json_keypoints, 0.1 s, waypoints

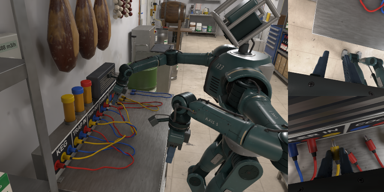R 649 -127 67, 34 1 -94, 0 -100 -1, 16. L 286 379 142, 14 0 -99, 1 -100 0, 32. Base. Camera 273 1003 647, 16 -90 -42, -98 -19 3
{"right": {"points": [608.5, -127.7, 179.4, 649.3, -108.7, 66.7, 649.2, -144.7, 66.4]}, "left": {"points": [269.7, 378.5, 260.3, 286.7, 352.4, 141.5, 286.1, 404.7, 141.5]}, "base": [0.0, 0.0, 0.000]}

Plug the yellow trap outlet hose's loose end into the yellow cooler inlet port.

{"right": {"points": [613.1, -128.2, 180.1, 654.1, -117.2, 67.3, 654.0, -137.4, 67.2]}, "left": {"points": [269.7, 378.5, 260.5, 286.7, 352.4, 141.7, 286.2, 404.7, 141.6]}, "base": [-0.1, 0.0, 0.000]}
